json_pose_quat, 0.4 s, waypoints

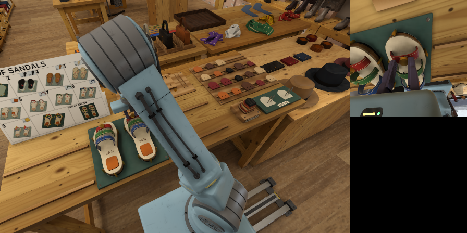R 522 105 70, 0 -2 -100, 0 -100 2, 26. Base. Camera 10 152 626, 58 -28 -77, -43 -90 0
{"arm": {"position": [0.522, 0.105, 0.070], "rotation": [0.008, 1.000, 0.001, -0.001], "gripper": 0.026}, "base": [0.000, 0.000, 0.000]}

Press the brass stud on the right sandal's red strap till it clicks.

{"arm": {"position": [0.523, 0.118, 0.081]}}
